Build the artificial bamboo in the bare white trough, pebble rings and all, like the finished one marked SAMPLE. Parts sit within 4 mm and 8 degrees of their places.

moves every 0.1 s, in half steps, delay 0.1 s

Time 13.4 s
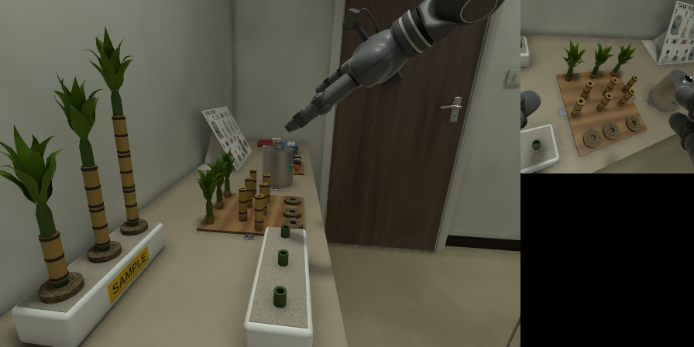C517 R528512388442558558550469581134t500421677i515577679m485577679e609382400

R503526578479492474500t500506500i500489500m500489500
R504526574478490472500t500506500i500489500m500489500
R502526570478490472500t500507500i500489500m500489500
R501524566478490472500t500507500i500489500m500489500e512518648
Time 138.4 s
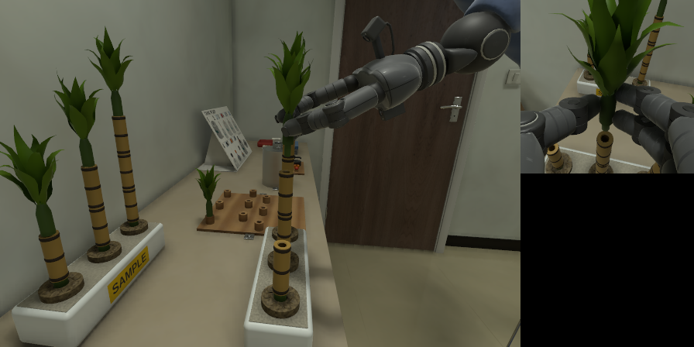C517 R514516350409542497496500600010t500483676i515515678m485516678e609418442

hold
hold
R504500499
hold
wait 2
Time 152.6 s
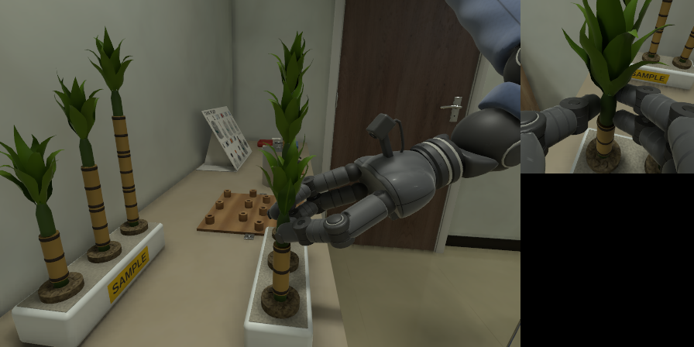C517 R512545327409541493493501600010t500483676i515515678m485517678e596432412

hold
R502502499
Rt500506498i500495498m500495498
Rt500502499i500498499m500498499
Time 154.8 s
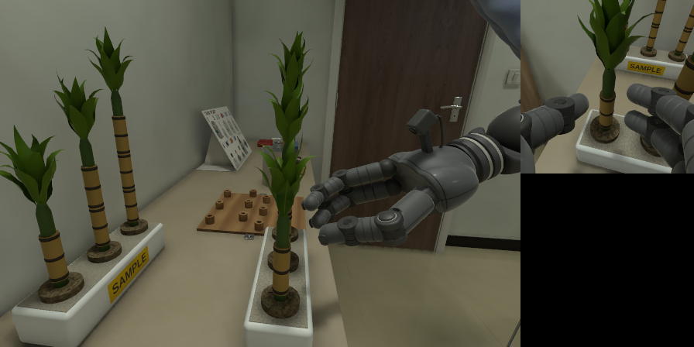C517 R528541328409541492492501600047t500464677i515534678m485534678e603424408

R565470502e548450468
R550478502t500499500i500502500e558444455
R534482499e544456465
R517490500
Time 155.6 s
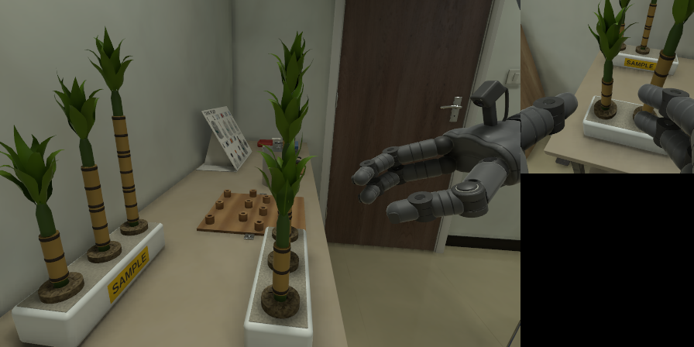C517 R542535329409541493493501600060t500458677i515541678m485540678e613413401

hold
hold
hold
hold
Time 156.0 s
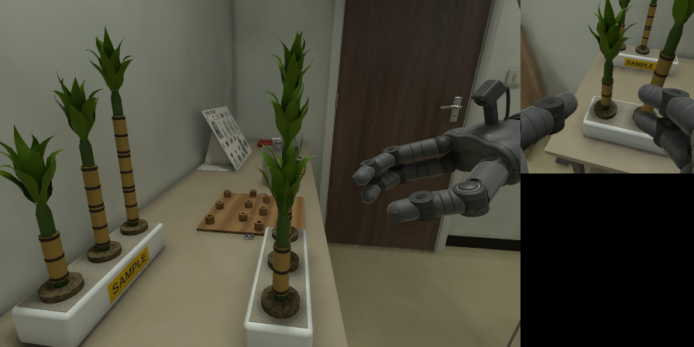C517 R542535329409541493493501600060t500458677i515541678m485540678e613413401

hold
hold
hold
hold
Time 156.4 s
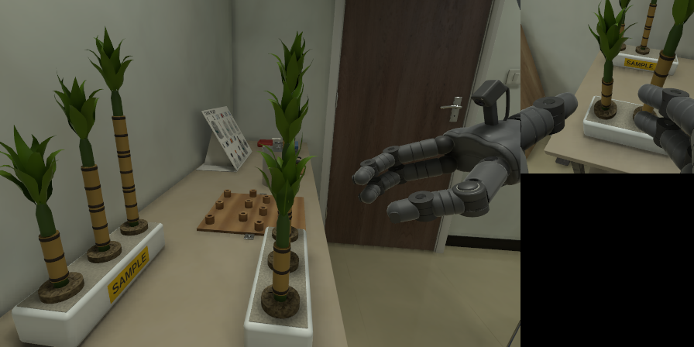C517 R542535329409541493493501600060t500458677i515541678m485540678e613413401

hold
hold
hold
hold
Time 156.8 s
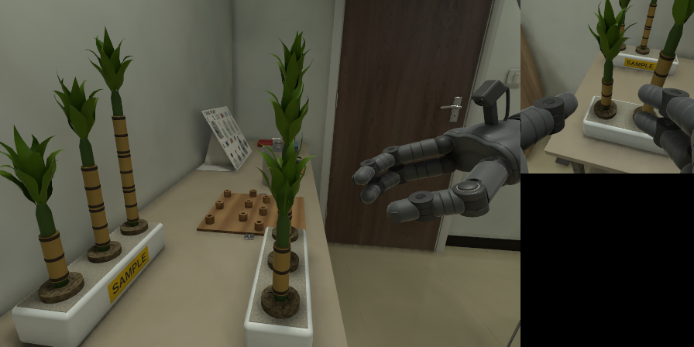C517 R542535329409541493493501600060t500458677i515541678m485540678e613413401

done
